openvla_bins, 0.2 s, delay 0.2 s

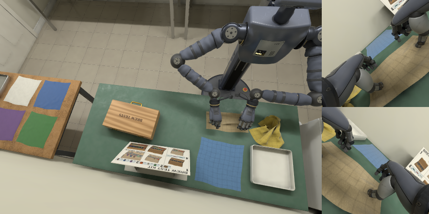R 380 113 1132, 11 62 78, 2 78 -63, 34, tips 15 13 124, 15 80 125, 6 44 75, -10 40 66, -21 39 60. L 536 112 1116, -1 60 80, 36 -74 57, 52, tips 15 -13 124, 21 -80 125, 4 -81 125, -13 -81 121, -28 -83 109. Base. Camera 1960, -10 -35 -93

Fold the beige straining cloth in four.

127 134 126 128 128 128 89 128 128 128 128 128 128 128 128 128 128 128 128 128 128 128 128 134 126 127 129 129 139 128 128 128 128 128 128 128 128 128 128 128 128 128 128 128 128 128 128
